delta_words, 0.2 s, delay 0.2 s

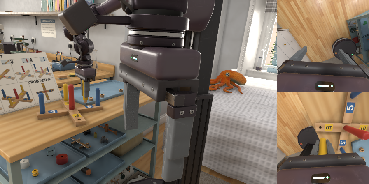R -223 284 880, 1 100 0, -60 0 80, 22. L 20 135 237, 0 100 -1, -39 1 92, 110. Base. Camera 419, 2 29 96, 100 -6 0

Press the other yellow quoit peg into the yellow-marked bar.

R left 19 down 44 near 31 tipaway 0 close 22 L right 0 tipaway 0 B500500500
